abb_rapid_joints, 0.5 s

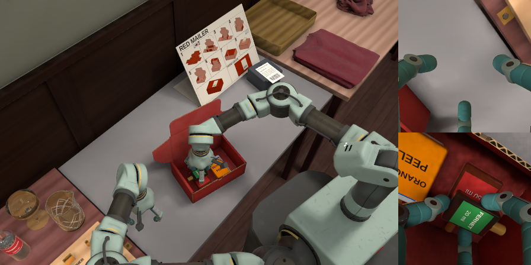R joints 90 -4 -106 75 -112 89 146, 493 93 54, 0 0 -100, 6 100 0, 41, tips 0 -27 146, 26 15 146, -25 14 146. L joints 113 62 -121 111 -111 91 110, 443 361 133, 0 0 -100, -3 100 0, 72, tips 0 44 147, 38 -22 147, -38 -22 147. Torso joints 329. Base. Camera -26 481 1185, 48 -35 -81, -59 -80 0
T_ROB_R: MoveAbsJ [90.1,-3.6,-106.2,75.1,-112.1,88.6,145.8], vmax, fine, tool0;
T_ROB_R: g_MoveTo 41.0;
T_ROB_R: Set_thumb [0.0,-27.1,145.8];
T_ROB_R: Set_index [25.6,15.1,145.9];
T_ROB_R: Set_middle [-24.8,14.5,146.0];
T_ROB_L: MoveAbsJ [113.1,62.2,-121.3,110.5,-110.9,91.1,109.5], vmax, fine, tool0;
T_ROB_L: g_MoveTo 71.8;
T_ROB_L: Set_thumb [0.0,44.2,146.8];
T_ROB_L: Set_index [37.7,-21.7,146.7];
T_ROB_L: Set_middle [-38.1,-22.1,146.9];
Set_torso [328.8];
Set_base [0.0,0.0,0.0];

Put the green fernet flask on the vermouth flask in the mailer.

T_ROB_R: MoveAbsJ [87.9,-4.1,-106.9,73.8,-113.2,86.9,146.2], vmax, fine, tool0;
T_ROB_R: g_MoveTo 26.1;
T_ROB_R: Set_thumb [0.0,-16.3,141.8];
T_ROB_R: Set_index [7.6,8.1,138.9];
T_ROB_R: Set_middle [-7.2,8.0,139.0];
T_ROB_L: g_MoveTo 72.3;
T_ROB_L: Set_thumb [0.0,43.7,147.1];
T_ROB_L: Set_index [38.0,-22.0,146.7];
T_ROB_L: Set_middle [-38.4,-22.4,146.9];
Set_base [0.1,0.0,0.0];
